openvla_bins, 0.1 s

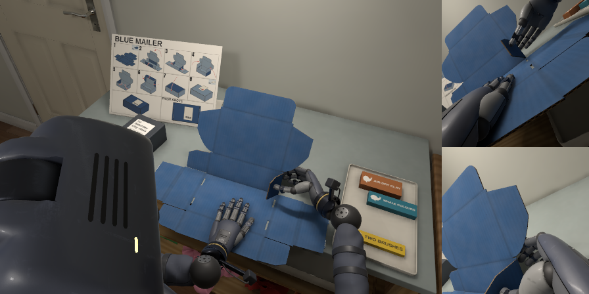R 180 96 969, -87 -4 48, 40 -63 67, 53, tips 15 13 124, 23 82 126, 4 80 125, -13 81 122, -28 82 109. L 41 267 961, 16 35 92, -31 91 -29, 29, tips 53 -105 74, 27 -144 96, 4 -154 101, -18 -146 97, -40 -124 82. Base. Camera 1601, 1 -72 -69

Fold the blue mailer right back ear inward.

128 128 128 128 128 128 138 128 128 128 128 128 128 128 128 128 128 128 128 128 128 128 128 128 128 128 128 128 36 128 128 128 128 128 128 128 128 128 128 127 127 128 127 128 128 128 128
